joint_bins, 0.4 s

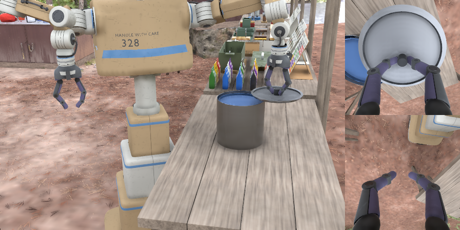R joints 123 45 -122 119 -72 16 65, 344 -314 251, 0 0 -100, -8 100 0, 27, tips 0 -22 146, 0 21 146. L joints 121 58 -127 92 -79 15 -26, 381 466 237, 0 1 -100, 83 55 1, 16, tips 0 16 146, 0 -17 146. Torso joints 584. Base. Camera 1746 -229 722, -91 19 -36, 21 98 -3

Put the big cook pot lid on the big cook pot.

127 128 128 128 128 127 128 54 128 128 128 128 128 128 136 127 130 183 134 122 203 4 128 128 128 128 128 128 129 128 128 128
